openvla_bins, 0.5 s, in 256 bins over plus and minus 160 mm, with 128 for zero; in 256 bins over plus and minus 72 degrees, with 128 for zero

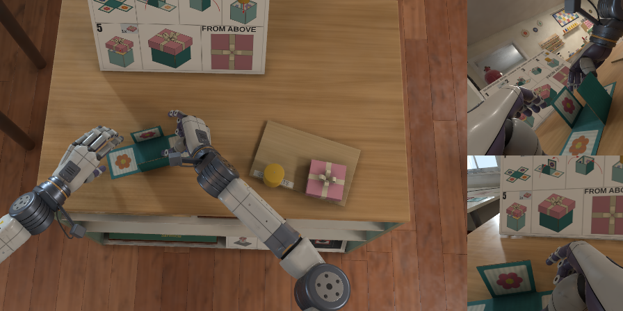R -158 -54 1347, -66 2 75, 14 -98 16, 56, tips 15 -2 125, 15 95 126, 6 44 74, -10 40 66, -21 39 60. L -292 -3 1297, 39 -30 87, -48 74 47, 82, tips 15 2 124, 21 -96 126, 4 -96 126, -13 -96 121, -28 -96 106. Base. Camera 2023, 1 -28 -96

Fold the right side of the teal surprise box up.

131 130 143 126 128 129 150 128 128 128 128 128 128 128 128 128 128 128 128 128 128 128 128 131 132 128 128 128 219 128 128 128 128 128 128 128 128 128 128 128 128 128 128 128 128 128 128
